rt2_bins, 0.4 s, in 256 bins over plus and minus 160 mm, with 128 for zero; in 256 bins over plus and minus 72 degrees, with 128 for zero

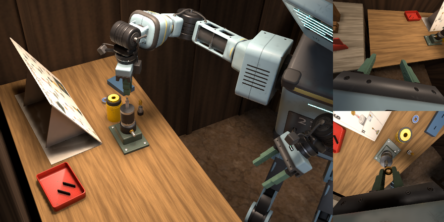R 241 -635 229, -1 0 -100, -93 -35 1, 21. L 343 -126 226, 45 -55 -70, -78 -63 -1, 68. Base. Camera 1080 -54 1078, -65 -34 -68, -49 87 4

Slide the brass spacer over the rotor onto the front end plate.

0 132 129 106 128 128 131 255 128 128 128 128 128 128 97 128 128 128
